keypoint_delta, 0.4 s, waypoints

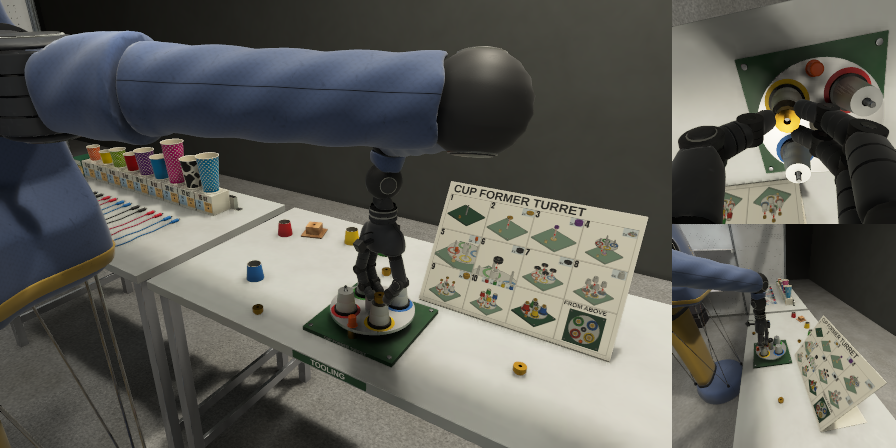R 93 584 934, 0 100 -3, -66 2 75, 17, tips 0 -20 177, 15 20 178, -15 19 177. Base. Camera 710, -1 40 91, 100 2 0

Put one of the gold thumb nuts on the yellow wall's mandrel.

R498501499474500506526499495t500512496i500489496m500492497 B500500500
